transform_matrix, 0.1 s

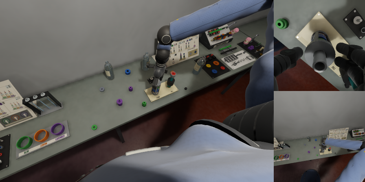R 590 -360 150, 0 0 -100, 72 -69 0, 63, tips 0 -43 177, 15 41 178, -15 42 178. Base. Head -21 57. Camera 122 -33 891, 51 -19 -84, -36 -93 0
matrix: 0.691 0.723 -0.005 0.590 0.723 -0.691 0.001 -0.360 -0.003 -0.004 -1.000 0.150; gripper: 0.063; thumb: 0.000 -0.043 0.177; index: 0.015 0.041 0.178; middle: -0.015 0.042 0.178
base: 0.000 0.000 0.000
head: -0.363 0.990

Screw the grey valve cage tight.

matrix: 0.691 0.723 -0.006 0.590 0.723 -0.691 0.002 -0.360 -0.003 -0.006 -1.000 0.149; gripper: 0.061; thumb: 0.000 -0.042 0.177; index: 0.015 0.040 0.178; middle: -0.015 0.041 0.178
head: -0.360 0.989
